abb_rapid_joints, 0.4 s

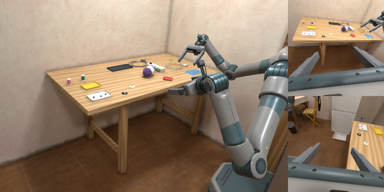R joints 56 13 -15 83 85 -100 139, 686 -39 218, -2 86 -52, 100 -1 -5, 114. L joints -10 50 62 129 -79 86 6, 428 482 264, 77 -49 -42, -38 -87 33, 128. Torso joints 612. Base. Camera -14 1353 657, 55 -71 -44, -77 -63 7
T_ROB_R: MoveAbsJ [56.0,13.3,-15.1,83.3,84.7,-100.3,139.2], vmax, fine, tool0;
T_ROB_R: g_MoveTo 113.7;
T_ROB_L: MoveAbsJ [-9.9,49.6,61.8,128.5,-78.7,86.5,5.9], vmax, fine, tool0;
T_ROB_L: g_MoveTo 128.0;
Set_torso [612.1];
Set_base [0.0,0.0,0.0];

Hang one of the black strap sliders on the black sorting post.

T_ROB_R: MoveAbsJ [50.5,21.2,-13.7,92.7,79.9,-93.6,149.3], vmax, fine, tool0;
T_ROB_R: g_MoveTo 101.7;
T_ROB_L: MoveAbsJ [-9.9,49.6,61.8,128.5,-78.7,86.5,5.8], vmax, fine, tool0;
